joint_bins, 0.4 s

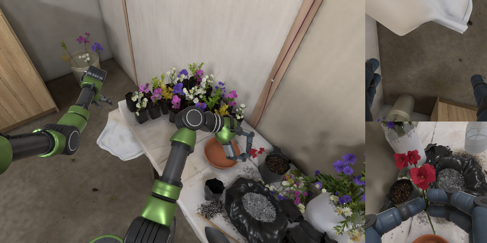R joints -35 42 69 115 75 5, 709 -29 901, 27 -79 -55, -96 -18 -21, 1, tips 0 -9 129, 12 9 130, -12 8 131. L joints 47 32 62 -28 -112 -46, 429 671 632, 13 14 -98, -99 -8 -14, 126, tips 0 75 145, 12 -74 147, -12 -74 147. Torso joints 437. Camera 296 -172 1546, 39 46 -79, 80 -59 5

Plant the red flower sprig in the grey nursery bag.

146 133 91 100 75 115 0 128 128 128 128 128 128 128 128 128 128 128 128 128 128 128 255 128 128 128 128 128 128 128 128 128 128
